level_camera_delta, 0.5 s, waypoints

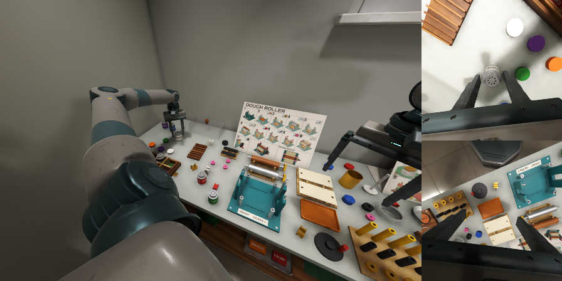R 408 341 239, 0 100 0, -58 0 81, 128. L -220 555 769, 0 100 0, -94 0 -35, 58. Base. Head 55 38. Camera 607, 0 62 78, 100 0 0

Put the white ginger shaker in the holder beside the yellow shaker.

R500500500500500500500 L500501501500500500446 B500500500
